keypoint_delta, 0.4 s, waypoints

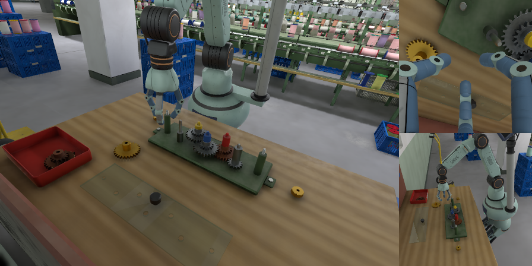R -86 319 564, 0 100 0, 83 0 -55, 45, tips 0 -31 146, 26 15 147, -26 15 146. Base. Camera 446, 4 55 83, 100 -8 0

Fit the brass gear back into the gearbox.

R402543477484500473514500528t500499500i500500500m500501500 B500500500
